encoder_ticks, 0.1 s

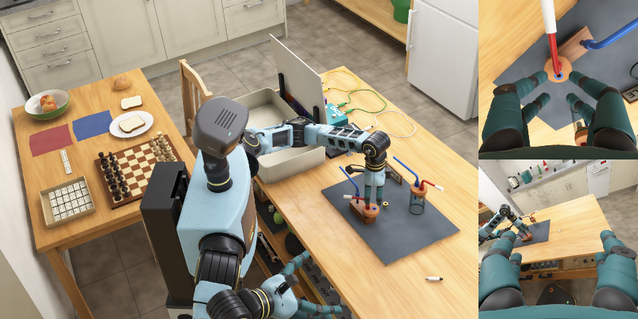R joints -15 57 83 134 -57 90 -74, 307 -321 452, 70 59 -40, 50 -80 -32, 112, tips 19 -66 131, 19 66 131, -19 66 131, -19 -66 131. L joints 49 53 -44 103 -111 105 120, 475 284 122, 0 0 -100, 13 99 0, 28, tips 19 22 131, 19 -22 131, -19 -20 131, -19 20 130. Torso joints 750. Base. Camera 353 -1015 1394, -18 75 -64, 98 12 -13
1872,2697,2988,3570,1401,3076,1205,112,19,-66,131,19,66,131,-19,66,131,-19,-66,131,2602,2649,1548,3215,781,3238,3410,28,19,22,131,19,-22,131,-19,-20,131,-19,20,130,750,0,0,2048

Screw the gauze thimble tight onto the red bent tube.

1872,2694,2988,3571,1401,3076,1203,112,19,-66,131,19,66,131,-19,66,131,-19,-66,131,2694,2678,1493,3243,816,3256,3295,28,19,22,131,19,-22,131,-19,-21,131,-19,22,131,751,0,0,2048
